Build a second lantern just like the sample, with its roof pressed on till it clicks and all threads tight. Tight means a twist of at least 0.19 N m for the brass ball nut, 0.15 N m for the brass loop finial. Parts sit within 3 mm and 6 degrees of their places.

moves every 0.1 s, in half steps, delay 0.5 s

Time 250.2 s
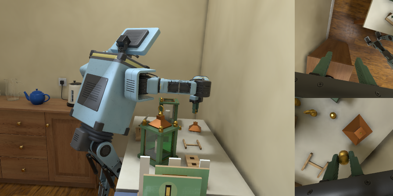C514 R591615632500600500564500577024e581557556 L457564748499600500502500400055e389538726

R447458557502436500500e484478562
R454470548500444500500
R467494535500458502500
R478518522500472502500
R491526511502488500500
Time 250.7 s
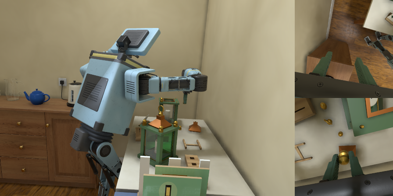C514 R573602651500600500492500600024e579551577 L457564748499600500502500400055e389538726

R496522504
R500512500500500500500
R500504498
hold
hold
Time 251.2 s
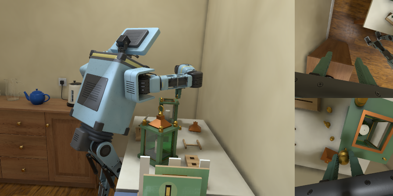C514 R563599661500600500453500588024e576551586 L457564748499600500502500400055e389538726

hold
R500502500
R500506502
R502508502
R502510502502500500500
R500510500
R500510500
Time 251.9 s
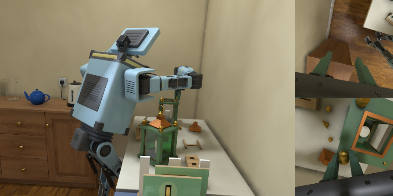C514 R563601661500600500453500588024e576552586 L457564748499600500502500400055e389538726

R500510500
R500510500
R500506500
hold
hold
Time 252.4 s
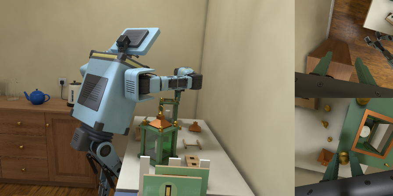C514 R563604662500600501453499588024e577553585 L457564748499600500502500400055e389538726

R500500500500526500506
R500500500500556500500
R500500500500586500500e500492500
R500500500500606500500
R500500500500614500500
